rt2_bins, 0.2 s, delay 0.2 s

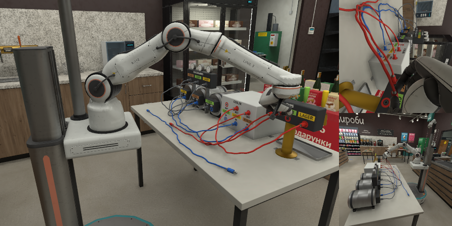R 825 -169 1025, 77 13 -63, -16 99 0, 2, tips 24 50 154, 26 82 157, 9 65 89, -15 62 79, -32 60 72. Base. Camera 44 -959 1362, 28 91 -32, 95 -30 -1

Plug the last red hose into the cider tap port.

0 128 128 128 128 128 128 255 127 122 132 126 134 133 128 129 126 128 129 127 127 129 127 128 128 128
